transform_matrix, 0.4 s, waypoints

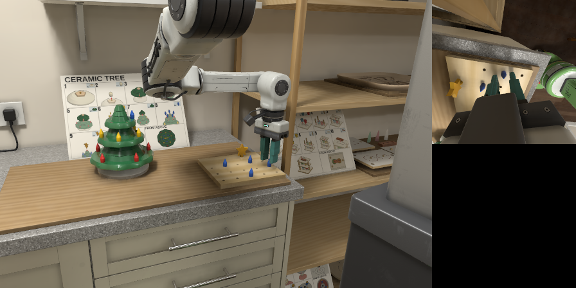R 592 -375 58, 0 0 -100, -98 -19 0, 25. Base. Camera -157 291 450, 80 -50 -34, -52 -85 2
matrix: 0.191 -0.982 -0.002 0.592 -0.982 -0.191 -0.001 -0.375 0.000 0.003 -1.000 0.058; gripper: 0.025
base: 0.000 0.000 0.000

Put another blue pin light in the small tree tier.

matrix: 0.190 -0.982 -0.002 0.593 -0.982 -0.190 -0.002 -0.375 0.002 0.002 -1.000 0.043; gripper: 0.022
